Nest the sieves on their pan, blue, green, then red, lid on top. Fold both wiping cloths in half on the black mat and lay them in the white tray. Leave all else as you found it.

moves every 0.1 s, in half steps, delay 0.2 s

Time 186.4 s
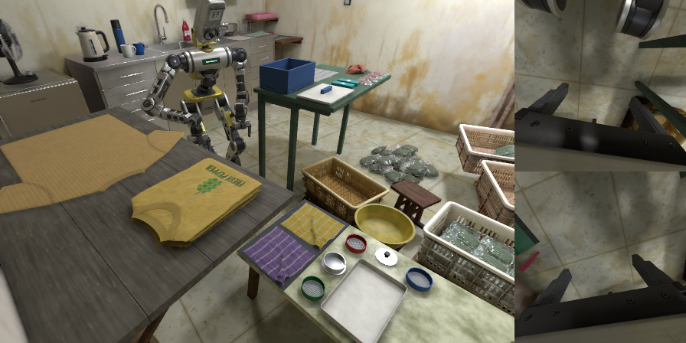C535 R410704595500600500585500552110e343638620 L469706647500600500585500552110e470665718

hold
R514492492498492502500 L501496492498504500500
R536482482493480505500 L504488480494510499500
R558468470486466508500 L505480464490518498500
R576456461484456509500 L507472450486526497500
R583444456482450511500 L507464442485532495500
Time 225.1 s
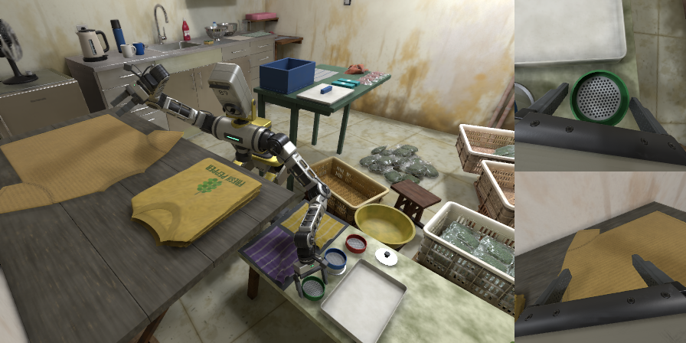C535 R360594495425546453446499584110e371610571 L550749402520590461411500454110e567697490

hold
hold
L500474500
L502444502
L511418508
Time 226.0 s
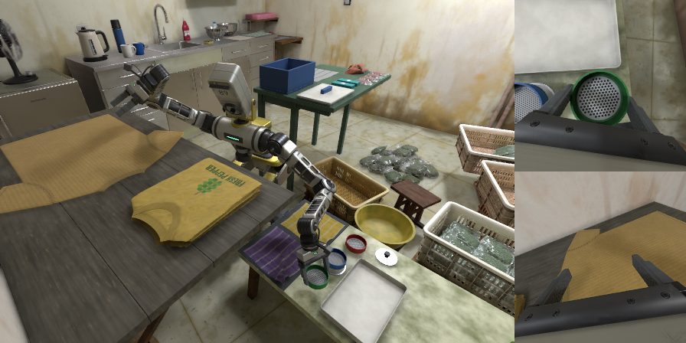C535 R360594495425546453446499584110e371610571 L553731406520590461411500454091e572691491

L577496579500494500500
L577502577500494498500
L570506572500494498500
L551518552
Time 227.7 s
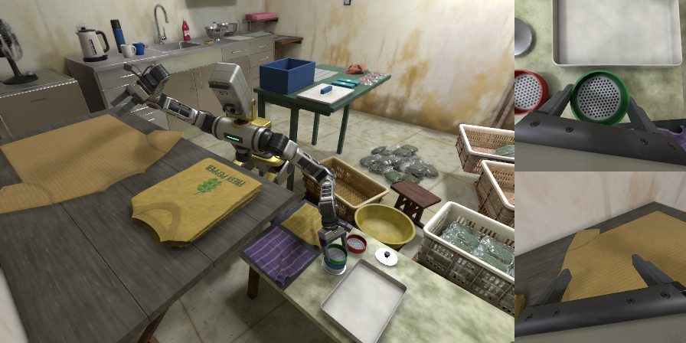C535 R360594495425546453446499584110e371610571 L578735432522590462414500449091e581697523

hold
L500502500500498500519
hold
L500502500500500500500
hold
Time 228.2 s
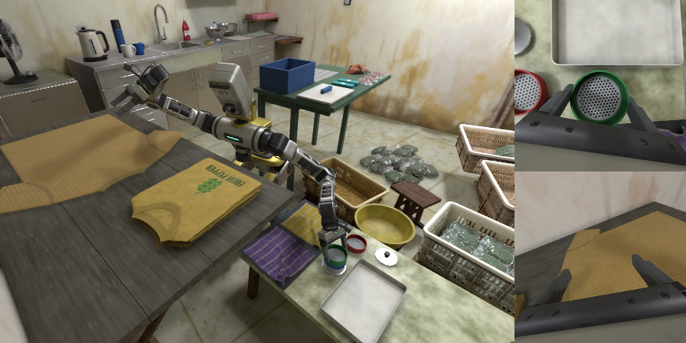C535 R360594495425546453446499584110e371610571 L578736432523590463414500449100e581697523

L500486500
L500460500
L509442508500498500500e505492497
L525438521500492500500
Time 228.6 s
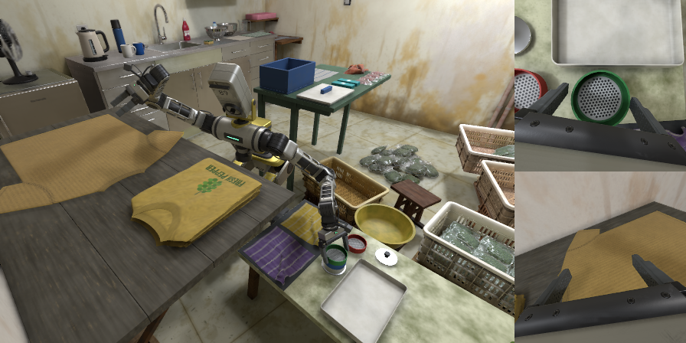C535 R360594495425546453446499584110e371610571 L578735432523590463414500449110e581697522

L546456537500484500500
L571486556500478500500
L585510567500474500500
L587518571500472500500
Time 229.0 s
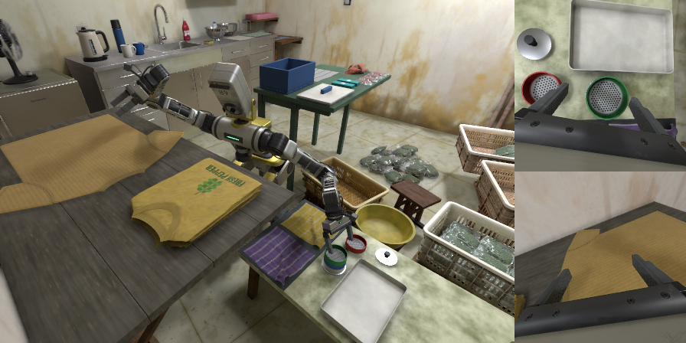C535 R360594495425546453446499584110e371610571 L583723436525590464417500444110e582695524

L583526568500472500500
L580540564500474500500e483514546
L562552550502480498500e482516533
L530558524502488498500e483516517
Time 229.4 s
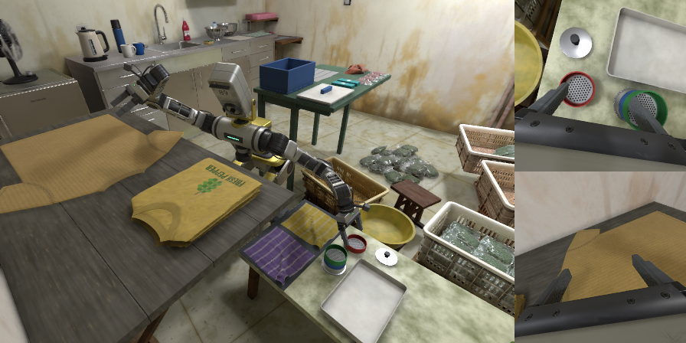C535 R360594495425546453446499584110e371610571 L602727451531590469430499428110e580697538

L507550505500496500500
L500530500
L500512500
L498504500
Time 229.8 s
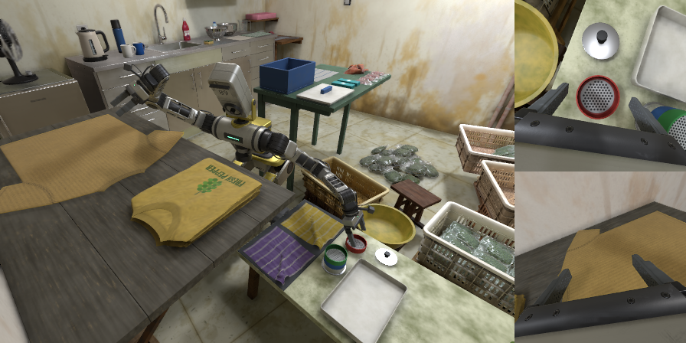C535 R360594495425546453446499584110e371610571 L610738458534590473438500422110e577700542

hold
hold
hold
L500518500
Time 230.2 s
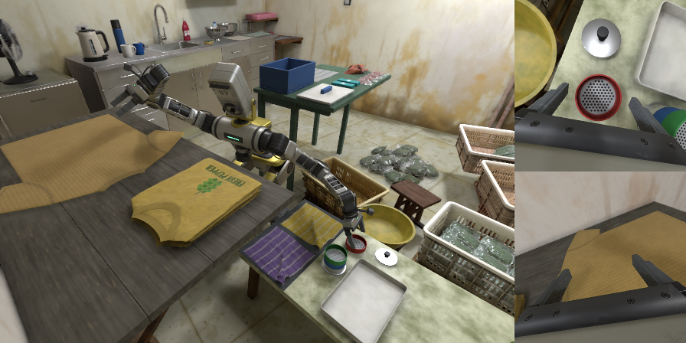C535 R360594495425546453446499584110e371610571 L610740458534590473438500422110e576700543

L498536500
L498542502
L500534500
L502520500
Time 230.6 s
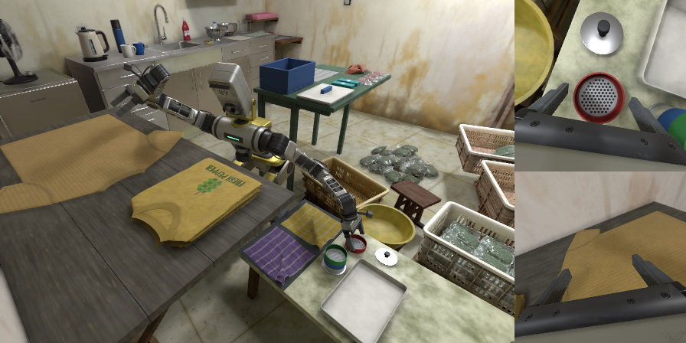C535 R360594495425546453446499584110e371610571 L610745458534590473438500422110e575701543

hold
hold
L500500500500500500476
hold
hold
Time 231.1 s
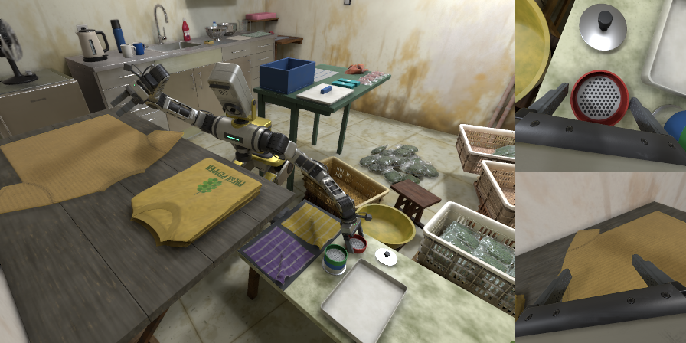C535 R360594495425546453446499584110e371610571 L610749458534590473438500422110e574702543

hold
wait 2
L500478500
L500452500
L498424500e515484497
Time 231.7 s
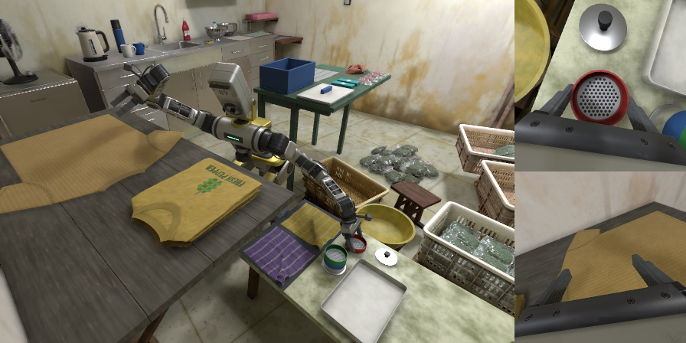C535 R360594495425546453446499584110e371610571 L610749458534590473438500422090e574702543

L495410495e518482489
L481410482500506500500e522478480
L461420468500512500500e522480468
L442448453500520500500
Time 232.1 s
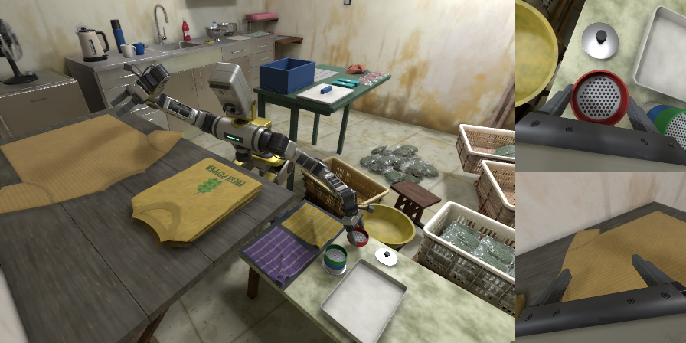C535 R360594495425546453446499584110e371610571 L609734458534590473438500422090e577699542

L428474440500524500500
L421490434500526500500
L421498434500526500500
L426504440500524500500
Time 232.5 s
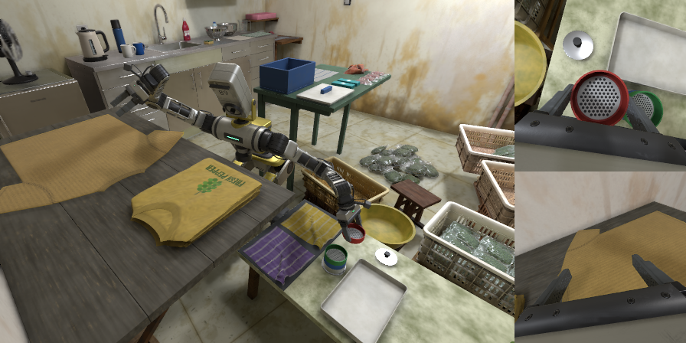C535 R360594495425546453446499584110e371610571 L598722448530590469428500431090e582696534

L434506447500522502500
L454514463500516502500
L473522479500510500500
L487516492
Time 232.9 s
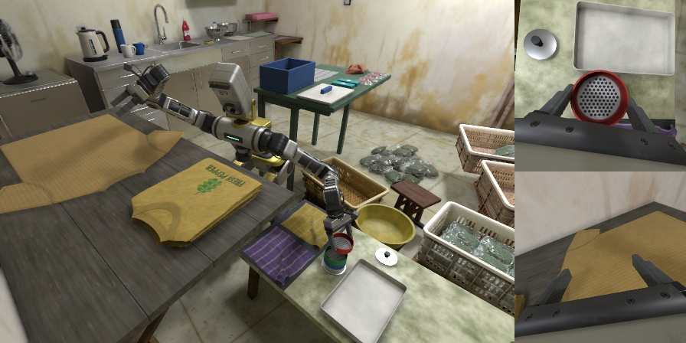C535 R360594495425546453446499584110e371610571 L582722435524590464417500445090e583693522

L496506497
hold
hold
hold
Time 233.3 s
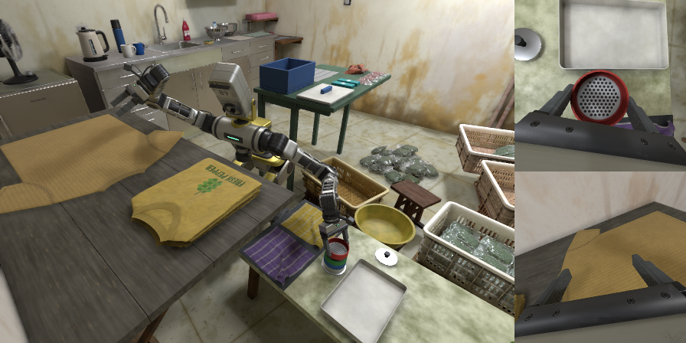C535 R360594495425546453446499584110e371610571 L578725432522590463414500449090e583693520

hold
L500504500
L500510500
L500512500
L500512500
L500512500
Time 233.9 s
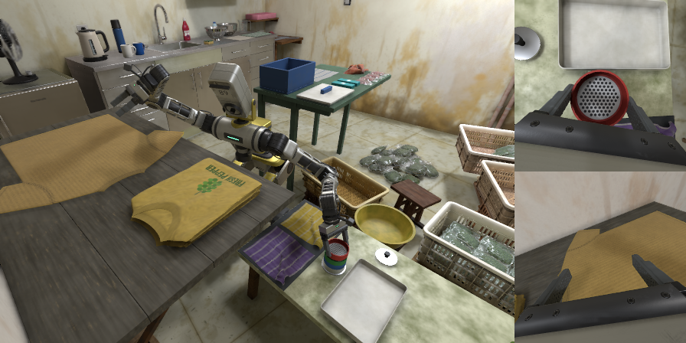C535 R360594495425546453446499584110e371610571 L578727432522590463414500449090e583694520

L500510500
L500506500
Le495508503
hold
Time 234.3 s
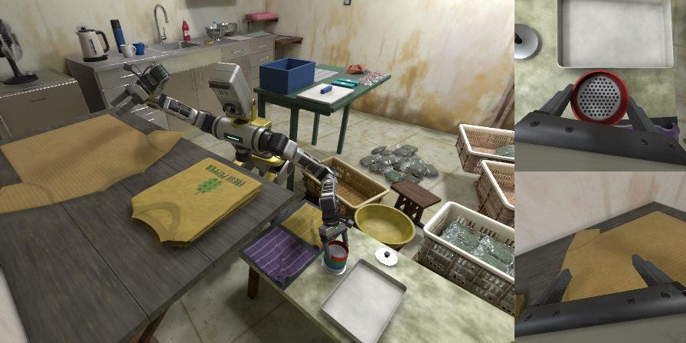C535 R360594495425546453446499584110e371610571 L578729432522590463414500449090e582694521

L500502500500500500500
L500502500500500500520
hold
hold
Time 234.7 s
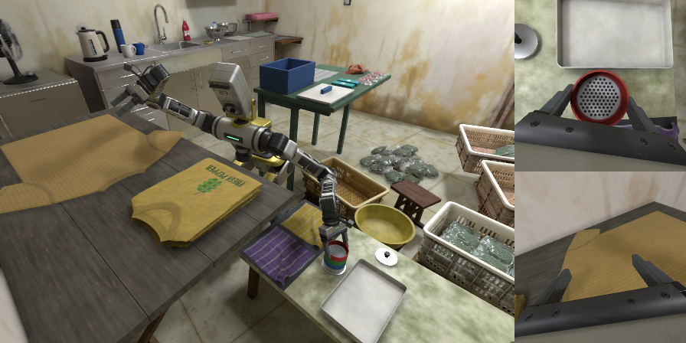C535 R360594495425546453446499584110e371610571 L578729432522590463414500449090e582695521

hold
L500496500
L500478500
L504456501500500500496
L518442503500498500500
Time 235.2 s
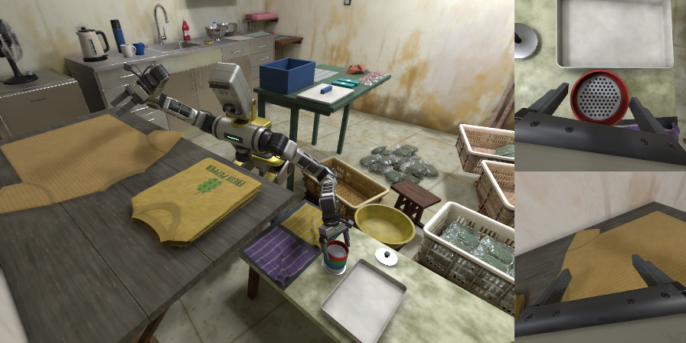C535 R360594495425546453446499584110e371610571 L578729432522590463414500448110e582695521

L535446507500494500492
L563478510500488500500
L589512512500484500491
L599530514500482500500
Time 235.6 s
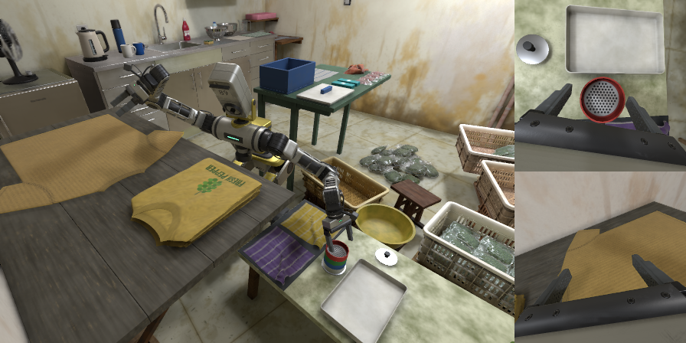C535 R360594495425546453446499584110e371610571 L582718433523590463415500447098e583692520

L599530514500482500492
L599530514500482498500
L599530516500482498491
L599530516500482500500
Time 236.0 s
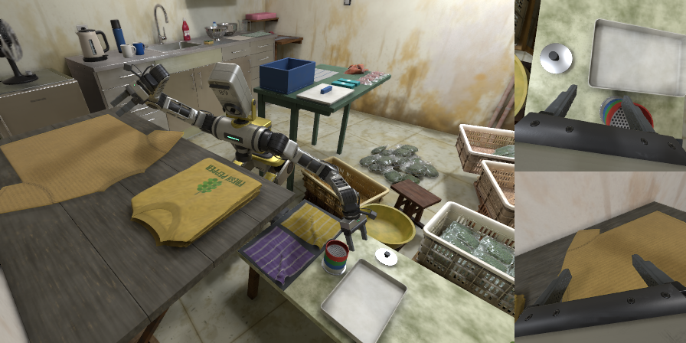C535 R360594495425546453446499584110e371610571 L602723436527590467423499437081e584693523

L597530514498482500492
L595534514498482498500
L589534512500482498496
L565534510500486498500
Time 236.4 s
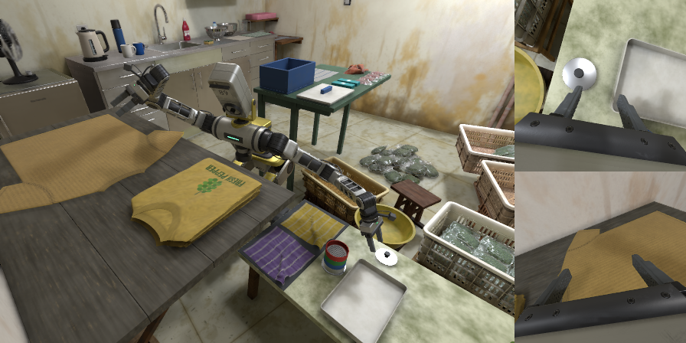C535 R360594495425546453446499584110e371610571 L624730439531590470432499427064e584691523

L538532505498492498500
L516526501500496500500
L506514499500498500500
hold
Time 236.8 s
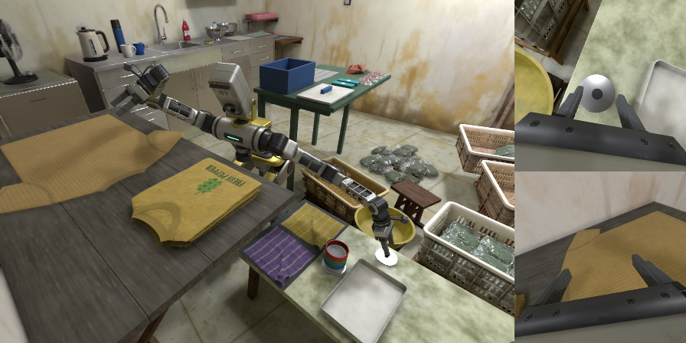C535 R360594495425546453446499584110e371610571 L638736441534590474439500420060e584690519

hold
L498500500
hold
L500504500
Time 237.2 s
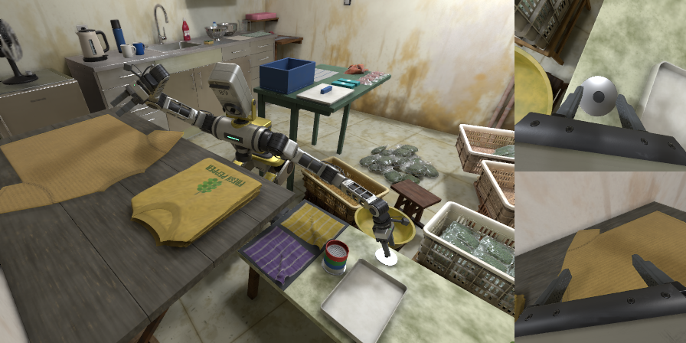C535 R360594495425546453446499584110e371610571 L639739441535590474440500420060e584691518

L500518500
L498534500
L498540500
L500536500
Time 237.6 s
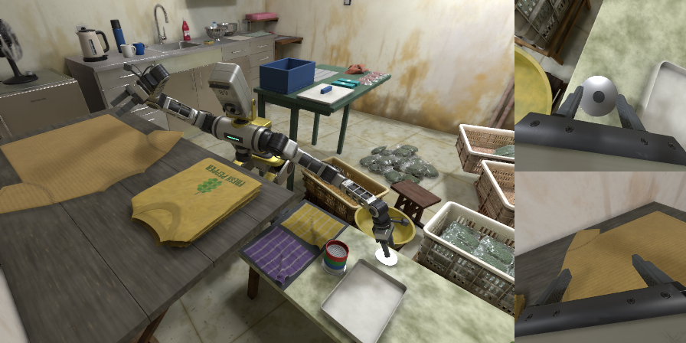C535 R360594495425546453446499584110e371610571 L639741441535590474440500420060e584691518

L500522500
hold
hold
L500500500500498500460
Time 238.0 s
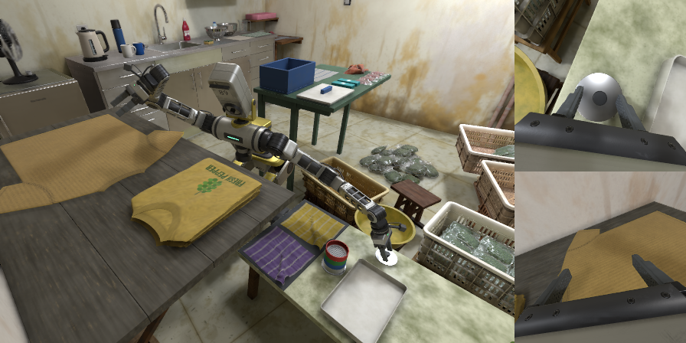C535 R360594495425546453446499584110e371610571 L639748441535590474440500420060e582693517

L500500500500498500460
L500500500500500500465
hold
hold
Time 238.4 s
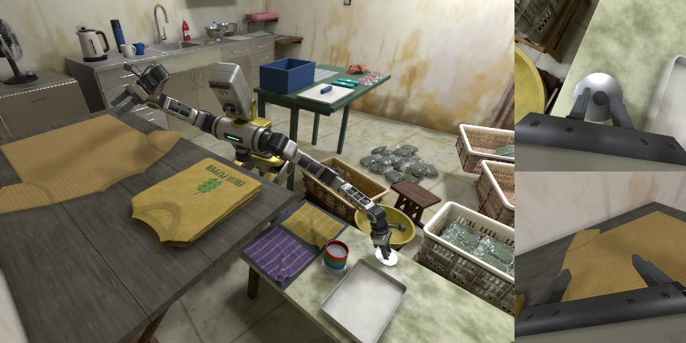C535 R360594495425546453446499584110e371610571 L639748441535590474441500419036e582693517

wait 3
L500474500
L498446500e507492507
L488420498500502500500
L474410495500506500500
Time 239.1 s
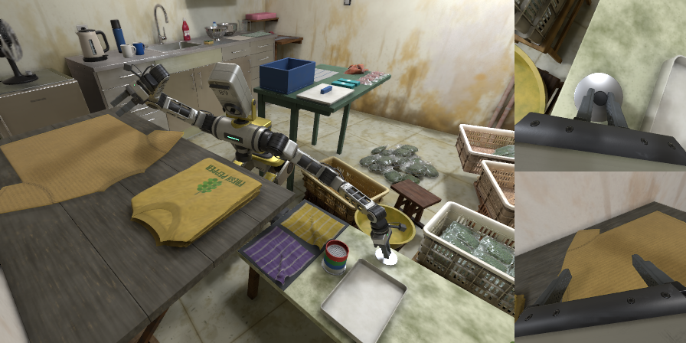C535 R360594495425546453446499584110e371610571 L639746441535590474441500419022e583692518

R500500500 L447420490500510500500
L419444487500514500500
L403464486500518500500
L397472485502520500500
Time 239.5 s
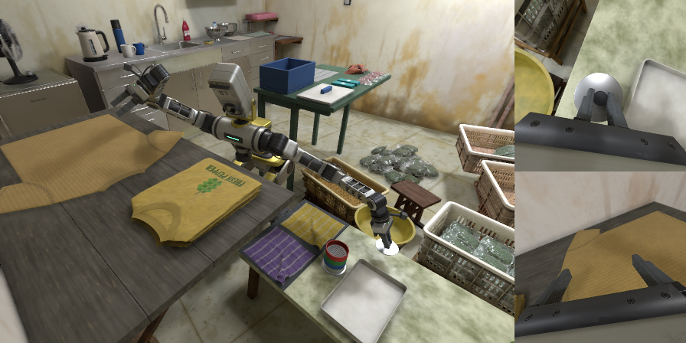C535 R360594495425546453446499584110e371610571 L632728440534590472438500422022e585690521

L395478485502520502500
L393480482500520502500
L391480482500520502500
L393478482500520500500
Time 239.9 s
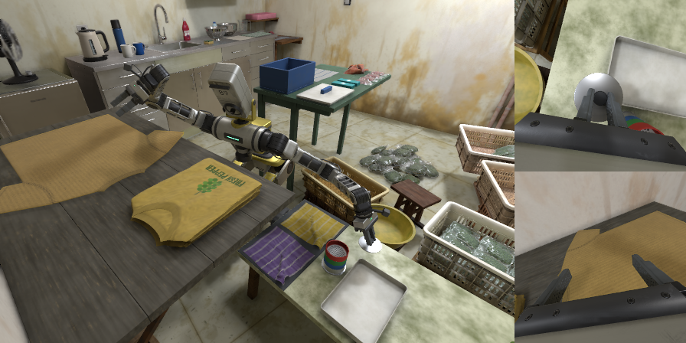C535 R360594495425546453446499584110e371610571 L614722438531590469429501430022e585691523

L397480483500520500500
L407486485500518502500
L433502490500514502500e493506482
L461514493500508502500
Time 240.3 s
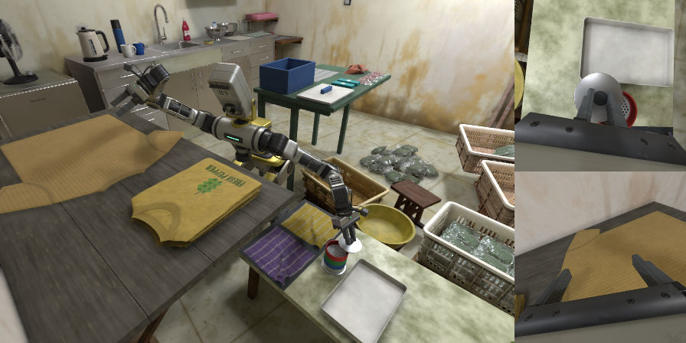C535 R360594495425546453446499584110e371610571 L588717434526590464418500443022e584691521

L482514497
hold
hold
hold
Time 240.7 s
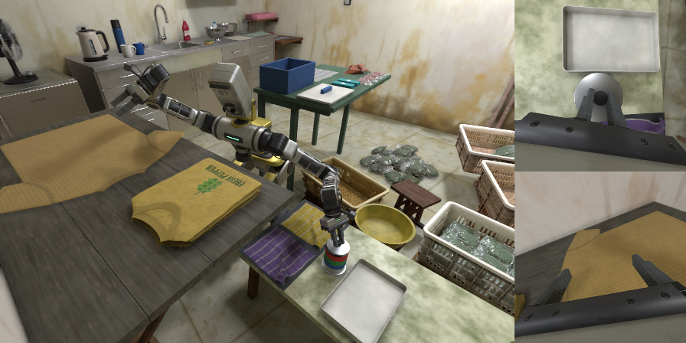C535 R360594494425546453446499584110e371610571 L578718432522590462414500448022e583692519

hold
L502506500
L502512500
L500514500
L500512500
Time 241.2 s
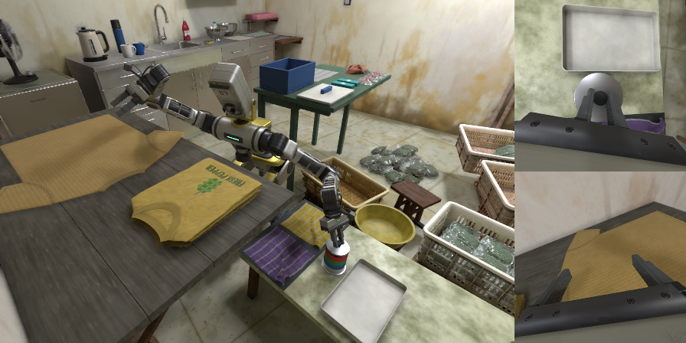C535 R360594495425546453446499584110e371610571 L578719432522590462414499448022e583692519

L500512500
L500512500
hold
hold
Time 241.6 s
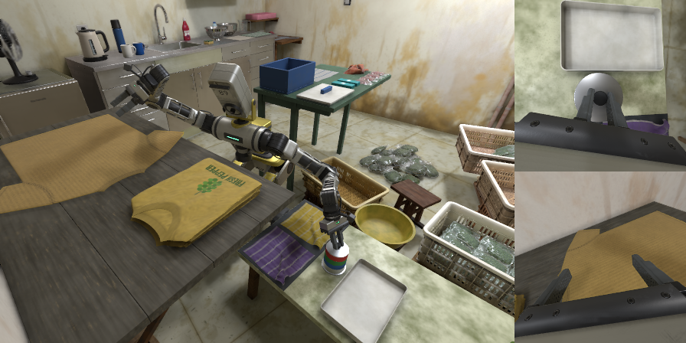C535 R360594495425546453446499584110e371610571 L578722432522590462414499448022e583693520

L500504500502500500528
hold
hold
hold
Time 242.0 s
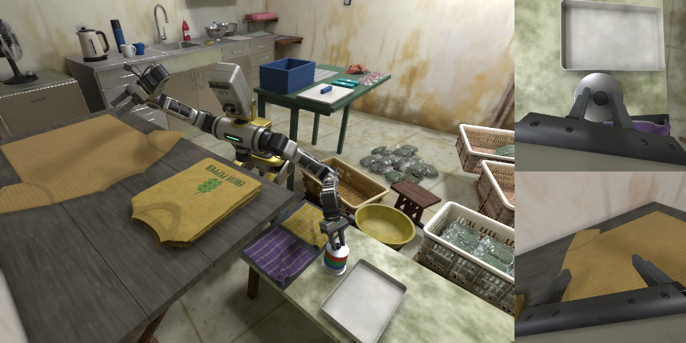C535 R360594495425546453446499584110e371610571 L578723432522590463414500448050e583693520

L500496500
L500476500
L496452501
L481440505499492504500
L462442509500482512500
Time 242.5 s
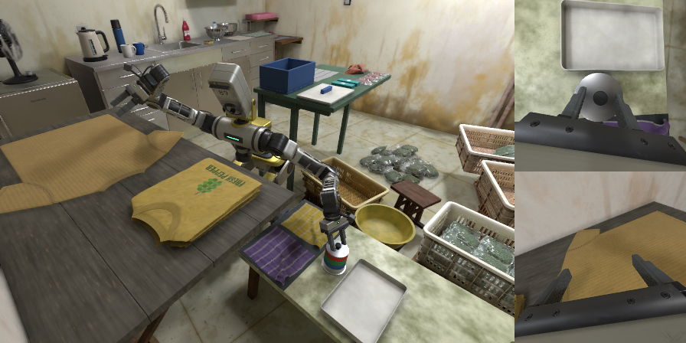C535 R360594495425546453446499584110e371610571 L578722432522590463414500448050e583692519

L432466516498470520500e497492471
L407494521499458526500e506480477
L394510523500454531500e513466476
L394514525500452531500e513462472
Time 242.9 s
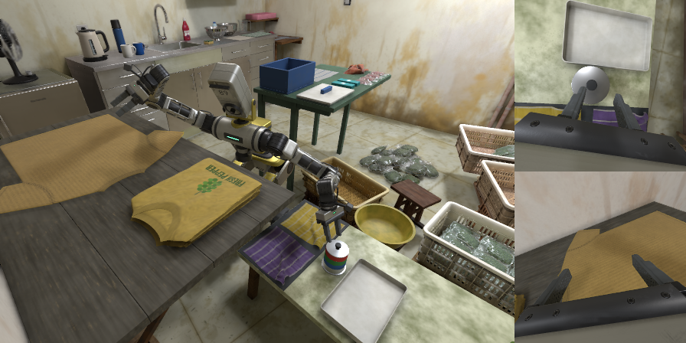C535 R360594495425546453446499584110e371610571 L569710434519592465422492438050e583690514

L394516525500450531500e502478468
L394520525502452531503e490496464
L394524523502452531500
L396528522503452529500
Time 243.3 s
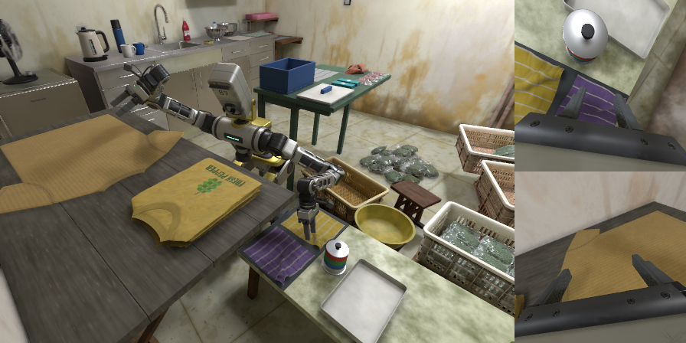C535 R360594495425546453446499584110e371610571 L547712440511595470452478415050e585684508

L396534522505452529500
L398538522507452530500
L398542522507452528500
L400546522509452526500e456540465
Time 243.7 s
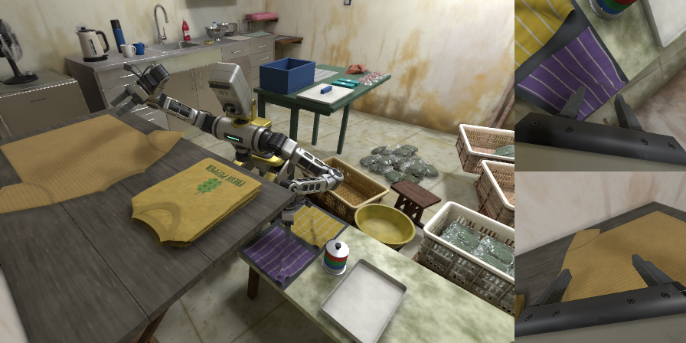C535 R360594495425546453446499584110e371610571 L527717444502596473486474405053e581684498

L403550521509452526500e442568481
L403552521511452528500e433582498
L405552521511454527500e429582509
L411552520510456524500
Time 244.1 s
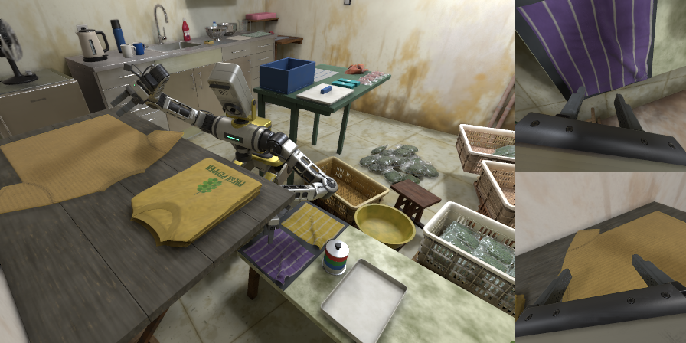C535 R360594495425546453446499584110e371610571 L503728449491597478530482406053e572692491

L434548514507464520500
L460542509506474513500
L481528505504486509500
L496514501
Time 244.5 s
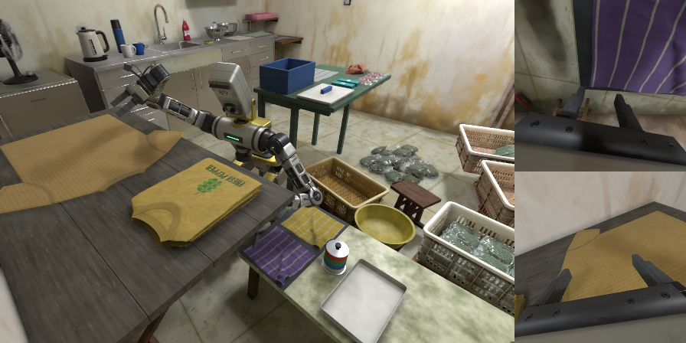C535 R360594495425546453446499584110e371610571 L485738453480596480560496420053e558707494

L502506500
L500502500500500500500
hold
hold
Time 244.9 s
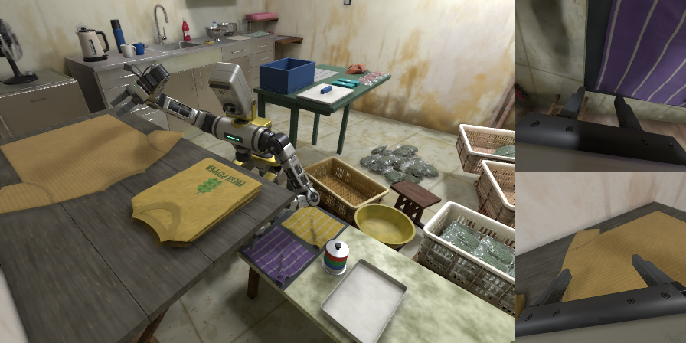C535 R360594495425546453446499584110e371610571 L483743454478596481565500424053e557710497

L504514501500500500488
L506528501500500500482
L506532501
L504528501
L502524502
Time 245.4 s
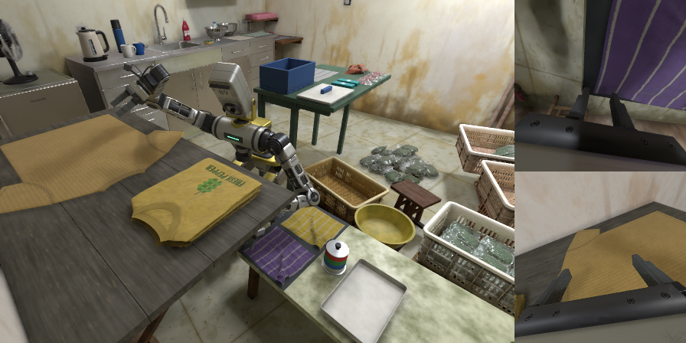C535 R360594495425546453446499584110e371610571 L483746454478596481566500425035e557710498

L500518502
L500510500
L502504500500500500492
L503504496
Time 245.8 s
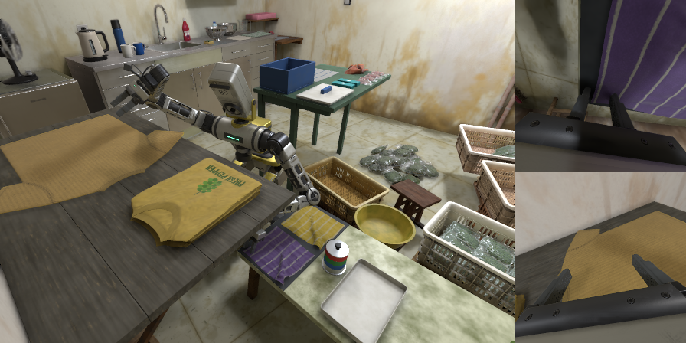C535 R360594495425546453446499584110e371610571 L484751454478596481566500424035e558711500

L503504494500500500492
L505504493
L507504493500500500492
L508504491
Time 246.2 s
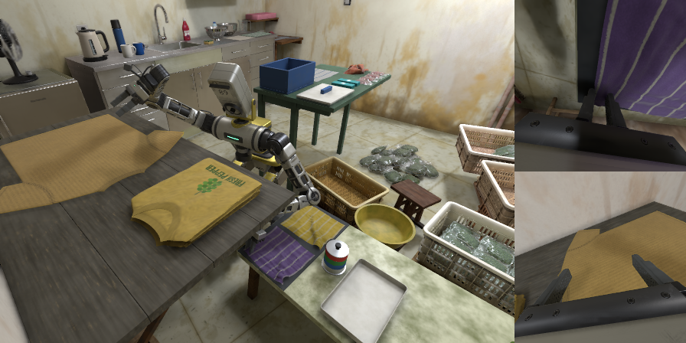C535 R360594495425546453446499584110e371610571 L484751454478596481566500425019e558710500

L508504491500500500494
L510504490500500500494
L508504491
hold
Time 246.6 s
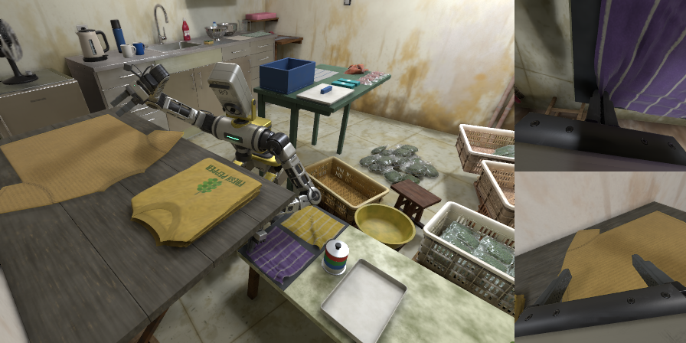C535 R360594495425546453446499584110e371610571 L485751453477595481565500424002e559710499

L505504497
hold
hold
L507486493
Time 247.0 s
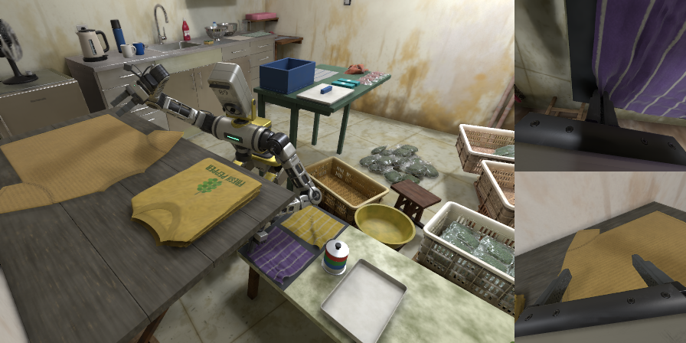C535 R360594495425546453446499584110e371610571 L486751452477595481565501424002e559709499

L515468484
L522452471
L532446459
L542452449
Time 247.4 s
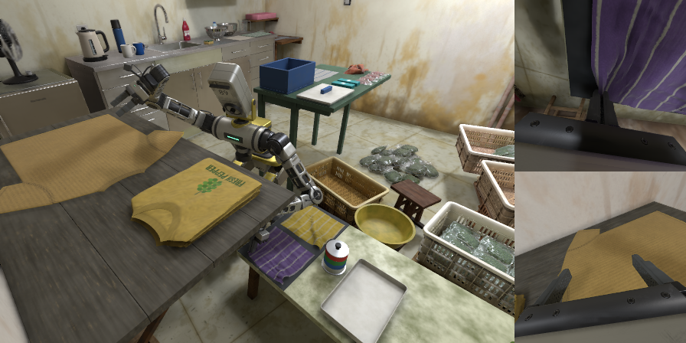C535 R360594494425546453446499584110e371610571 L488746450477596481566500424002e560708498

L550466440
L553478434
L555488433
L555502433e506486489
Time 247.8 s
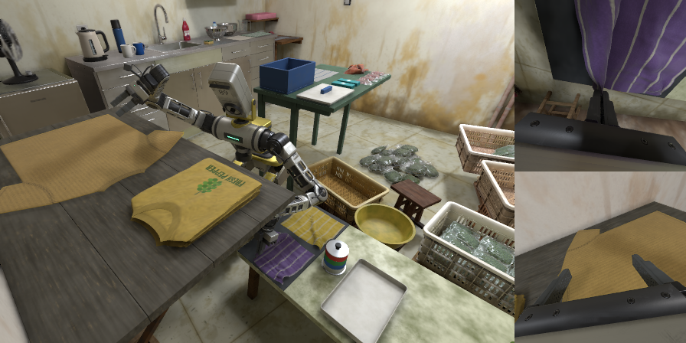C535 R360594495425546453446499584110e371610571 L496738440477596481565500424002e564702493

L555514435
L547524442
L540530450
L531536463
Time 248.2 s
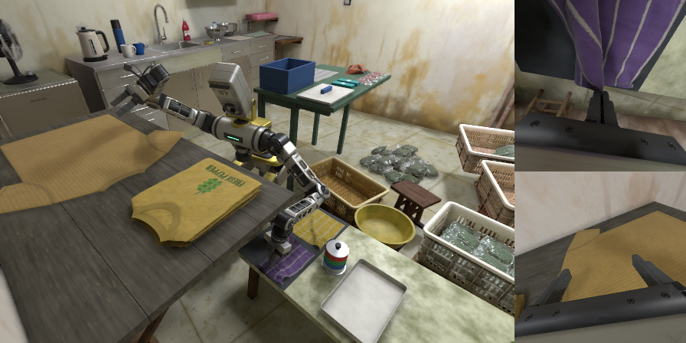C535 R360594495425546453446499584110e371610571 L509738423477596481565501424002e566698490

L526538470
L519536475
L516532481
L510520490
